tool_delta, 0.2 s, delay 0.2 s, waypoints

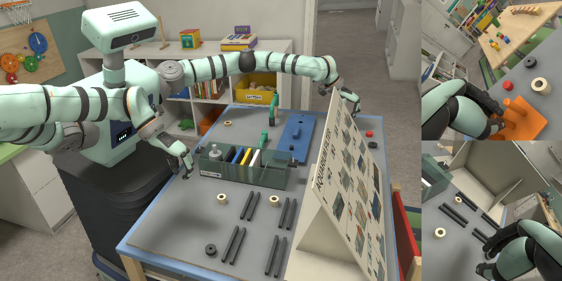R -125 444 587, 0 100 0, 84 0 -55, 17, tips 12 24 105, 20 54 105, 5 55 106. L 426 540 948, 0 100 0, -97 0 25, 3, tips 13 -31 104, 20 -44 105, 5 -48 105. Base. Camera 1364, -6 52 85, 99 11 0

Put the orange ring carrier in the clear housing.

R500500500500500499501t500501500m500499500 L505505458500501499497t502489496i499504498m500508497 B501500500
